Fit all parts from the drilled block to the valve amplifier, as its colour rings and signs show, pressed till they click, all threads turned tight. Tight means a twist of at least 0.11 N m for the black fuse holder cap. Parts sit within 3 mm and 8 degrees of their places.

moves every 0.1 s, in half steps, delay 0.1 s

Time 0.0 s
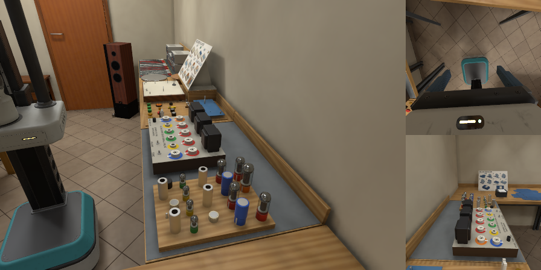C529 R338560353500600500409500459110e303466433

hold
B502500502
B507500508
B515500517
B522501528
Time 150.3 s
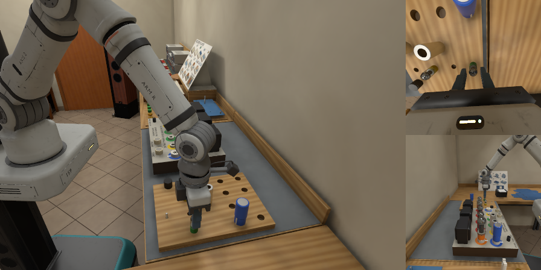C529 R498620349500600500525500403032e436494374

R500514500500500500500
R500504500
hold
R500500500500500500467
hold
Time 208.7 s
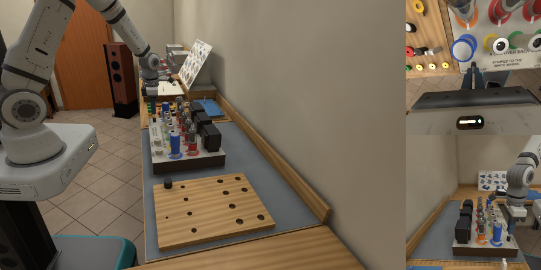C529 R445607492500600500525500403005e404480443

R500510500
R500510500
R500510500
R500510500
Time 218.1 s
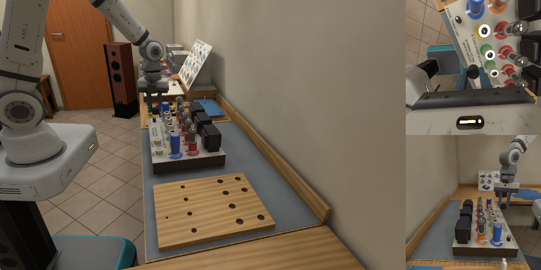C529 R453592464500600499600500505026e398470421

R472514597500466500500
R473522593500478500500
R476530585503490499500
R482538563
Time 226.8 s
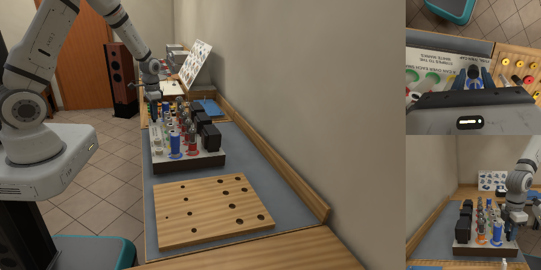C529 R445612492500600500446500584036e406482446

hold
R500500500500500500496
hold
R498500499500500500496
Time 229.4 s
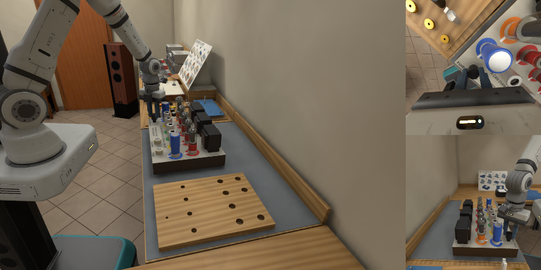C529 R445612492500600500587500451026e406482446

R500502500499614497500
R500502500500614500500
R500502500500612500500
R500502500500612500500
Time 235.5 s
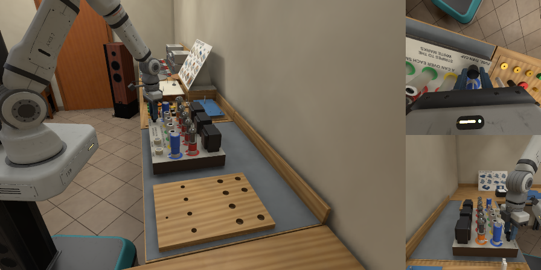C529 R445612492500600500441500581028e406482446

hold
R500500500500500500496
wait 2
R500500500500546500500
R500500500500592500500
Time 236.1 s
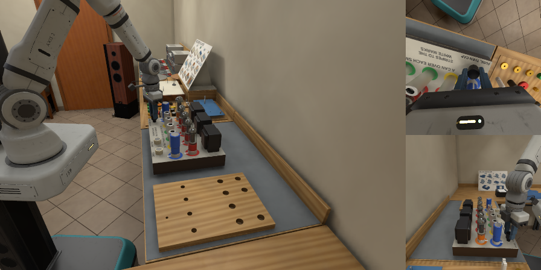C529 R445612492500600500441500581026e406482446

R500500500500612500500
R500500500500612500500
R500502500500612500500
R500502500500614500500
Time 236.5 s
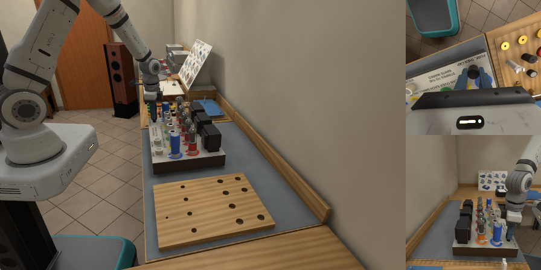C529 R445612492500600500511500599026e406482446

R500502500498614499500
R500502500498614499500
R500502500500614500500
R500502500500612500500
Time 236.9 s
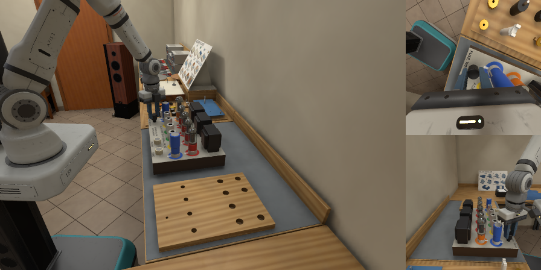C529 R445612492500600500581500559026e406482446

R500502500498612499500
R500502500498614499500
R500502500501614498500
R500502500501614498500
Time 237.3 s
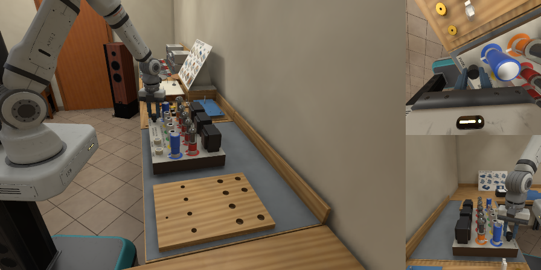C529 R445612492500600500598500480026e406482446

R500502500500612500500
R500502500500612500500
R500502500498614499500
R500502500498614499500
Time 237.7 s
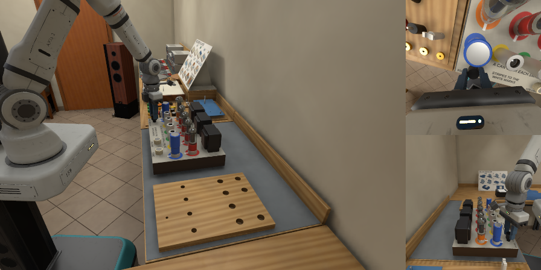C529 R445612492500600500551500414026e406482446

R500502500500614500500
R500502500500612500500
R500502500500612500500
R500502500500614500500
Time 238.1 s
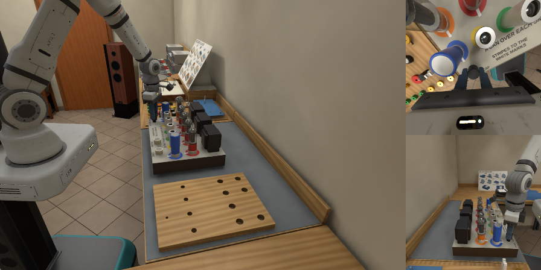C529 R445612492500600500471500404026e406482446

R500502500498614499500
R500502500498614499500
R500502500500612500500
R500502500501612498500
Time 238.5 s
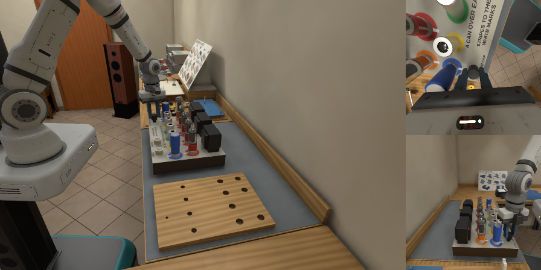C529 R445612492500600500410500457026e406482446

R500502500498610499500
R500502500500600500500
R500502500500562500500
hold
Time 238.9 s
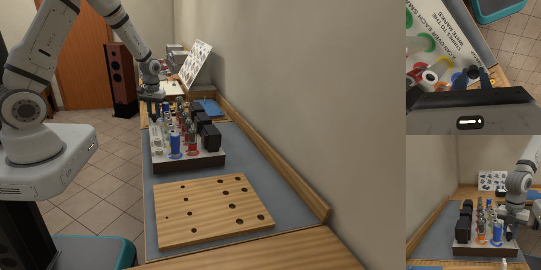C529 R445613492500600500406500533026e406482446

hold
R500502500500500500500
hold
R500502500500500500510
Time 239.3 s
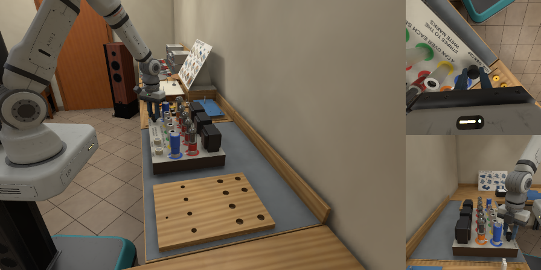C529 R445613492500600500410500543026e406482446

hold
hold
hold
hold
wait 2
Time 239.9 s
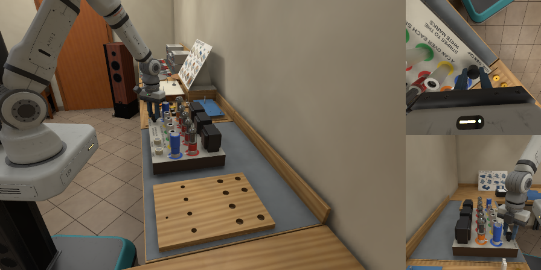C529 R445613492500600500410500543030e406482446

hold
R500498500500492500500
R500498500500454500500
R500500500500412500500
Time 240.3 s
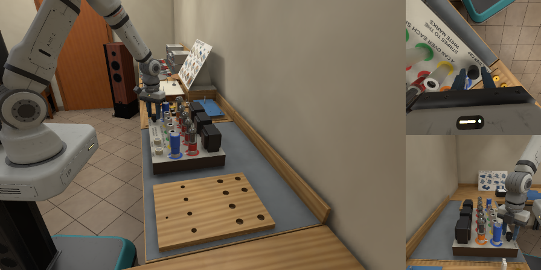C529 R445613492500600500409500541036e406482446

R500500500500390500500
R500500500500388500500
R500498500500388500500
R500498500500388500500
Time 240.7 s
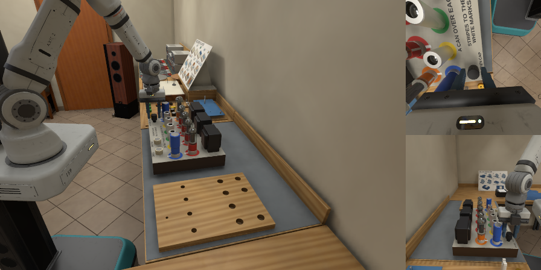C529 R445613492500600500404500471036e406482446

R500500500500388500500
R500500500499386502500
R500500500499386502500
R500500500501388503500
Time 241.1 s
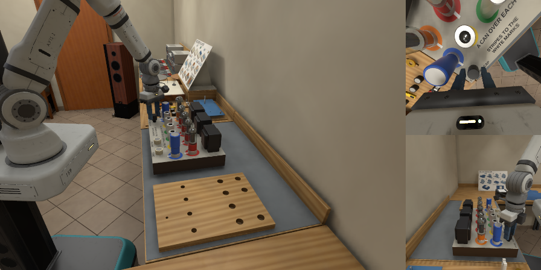C529 R445613492500600500457500410036e406482446

R500500500502388501500
R500500500500388500500
R498500499500388500500
R500500500500388500500
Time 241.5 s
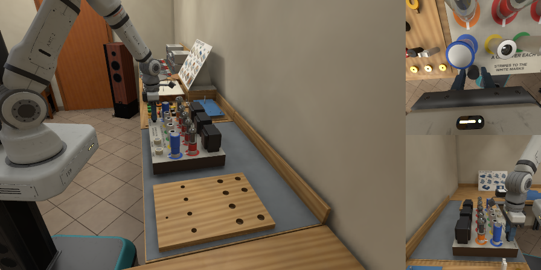C529 R445613492500600500537500407036e406482446

R500498500500388500500
R500498500500388500500
R500500500499386502500
R500500500499386502500
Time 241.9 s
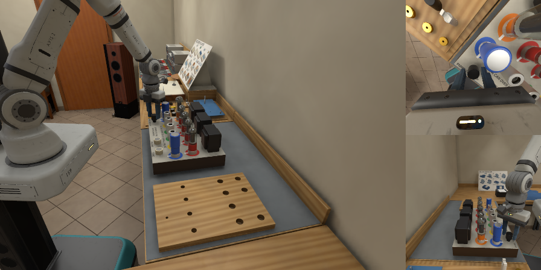C529 R445613492500600500593500464036e406482446

R500500500500388500500
R500498500500388500500
R500498500500388500500
R500500500502388501500
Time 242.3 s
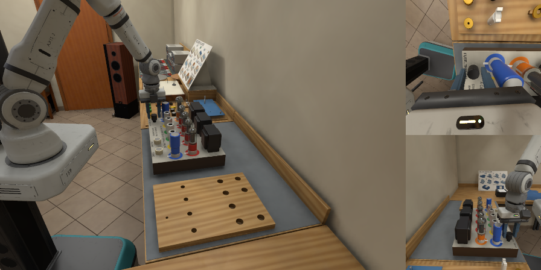C529 R445613492500600500590500544036e406482446

R498500499502388501500
R500500500500388500500
R500500500500386500500
R500500500500386500500
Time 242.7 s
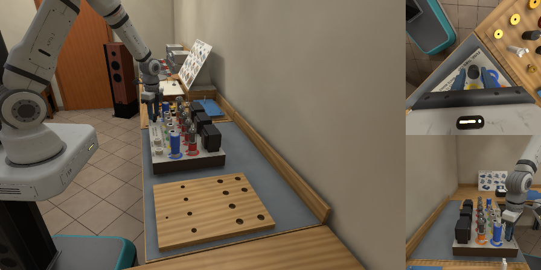C529 R445613492500600500529500596036e406482446

R500498500500388500500
R500498500500396500500
R500500500500434500500
R500500500500474500500
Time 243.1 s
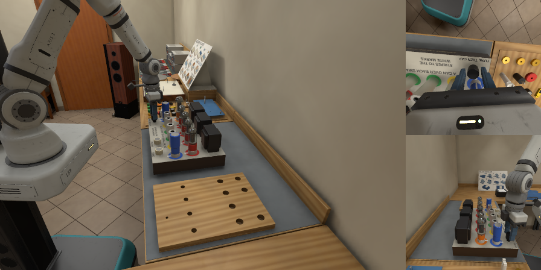C529 R445612492500600500450500587036e406482446

hold
R500500500500500500496
hold
hold
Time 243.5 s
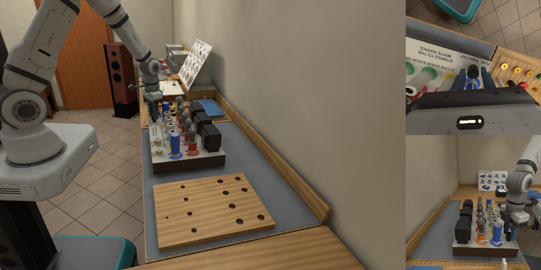C529 R445612492500600500441500580036e406482446

R500500500500500500496
R500500500500500500496
R500500500500500500496
R500498500500502500496
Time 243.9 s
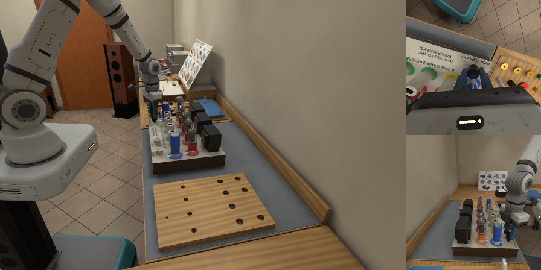C529 R445613492500600500441500580028e406482446

hold
R500498500500500500496
hold
hold
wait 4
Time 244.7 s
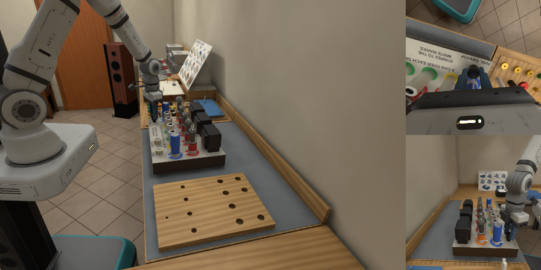C529 R445613492500600500441500581026e406482446

R500498500500546500500
R500498500500592500500
R500498500500612500500
R500498500500612500500
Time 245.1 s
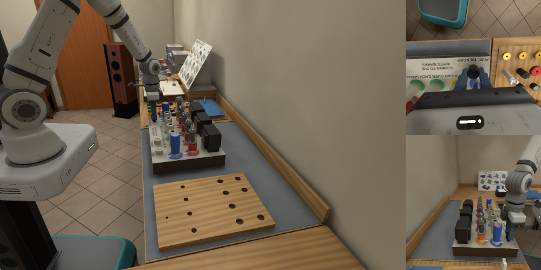C529 R445613492500600500480500598026e406482446

R500498500500612500500
R500498500500614500500
R500500500499614497500
R500500500498614499500
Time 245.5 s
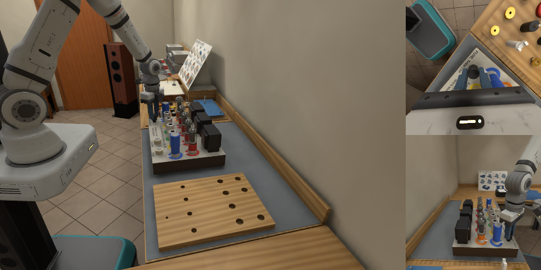C529 R445613492500600500559500581026e406482446

R500500500500612500500
R500500500500612500500
R500500500500614500500
R500500500500614500500
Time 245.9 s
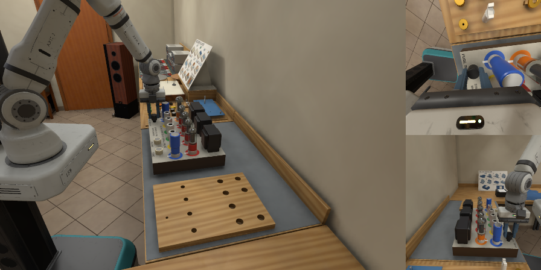C529 R445613492500600500599500512026e406482446

R500500500500614500500
R500500500498608499500
R500500500498584499500
R500500500500558500500
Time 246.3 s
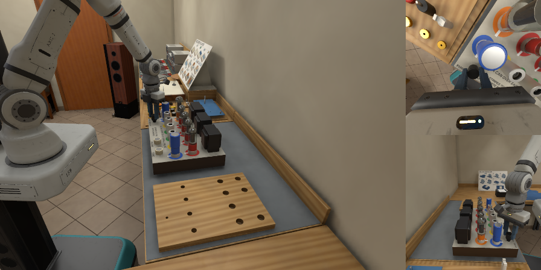C529 R445613492499600500578500437026e406482446

R500500500501546498500
R500500500499544497500
R500500500500542500500
R500500500500540500500
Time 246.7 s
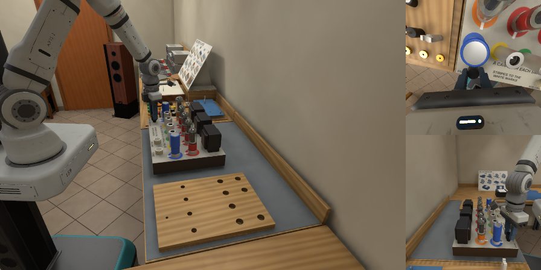C529 R445613492500600500552500414026e406482446

R500500500500532500500
R500500500500494500500
hold
hold
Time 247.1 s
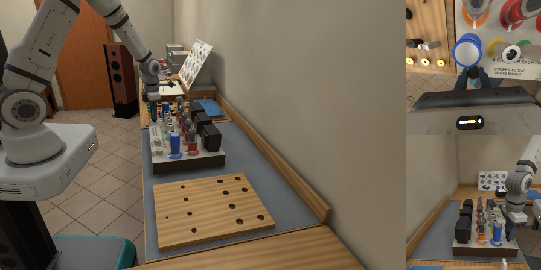C529 R445613492500600500544500410026e406482446

hold
hold
R500500500500514500500
R500500500500526500500
R500500500500522500500
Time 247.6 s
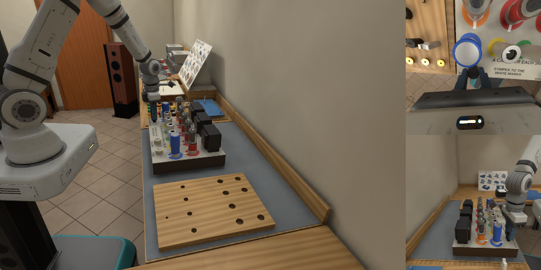C529 R445613492500600500538500408026e406482446

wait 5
R500502500
hold
hold
R500502500500502500512
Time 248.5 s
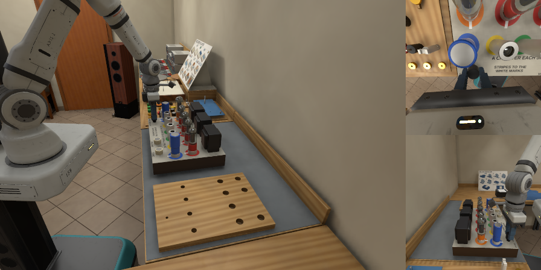C529 R445613492500600500533500405026e406482446

hold
hold
hold
hold
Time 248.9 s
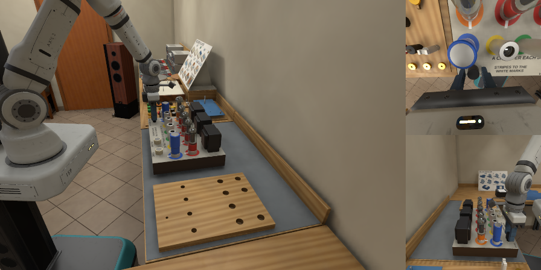C529 R445613492500600500532500405038e407482446

hold
R500478500
R500452500
R499430497
R499416497
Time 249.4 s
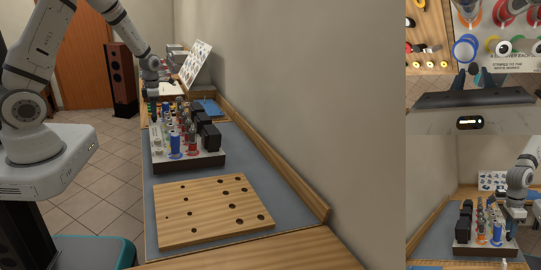C529 R445607492500600500532500405038e405480444

R503406495
R507400490
R511398483
R516404472500502500500
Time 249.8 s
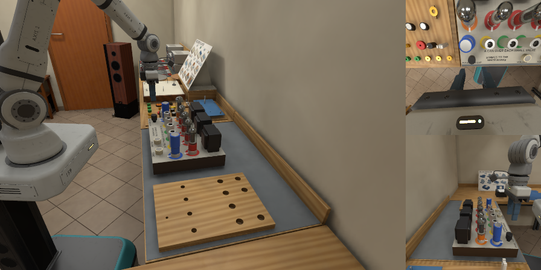C529 R446586491500600500532500405038e397473434

R528424456500506500500
R536448440499508502500
R539474439499508502500
R533492448498506499522
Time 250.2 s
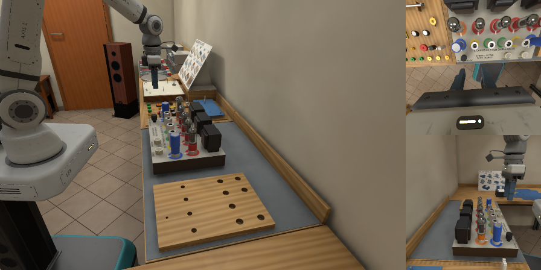C529 R452572480499600501528501404038e393469424

R524500461
R515500474
R508500488500500500500
hold
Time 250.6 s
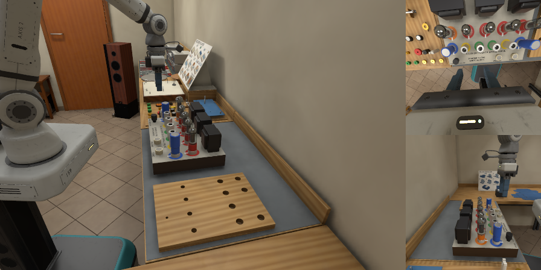C529 R457571473500600500526500403054e393468421

hold
hold
hold
hold
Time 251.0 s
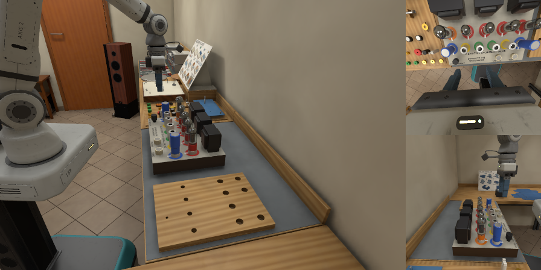C529 R457571473500600500526500403060e393468420

hold
hold
hold
hold
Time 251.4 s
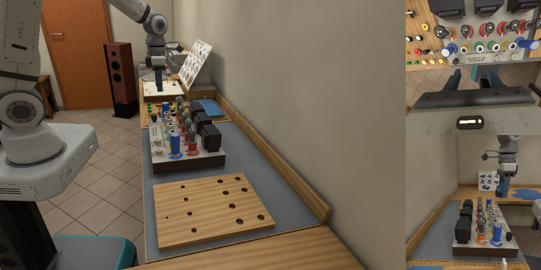C529 R457571473500600500526500403060e393468420

done
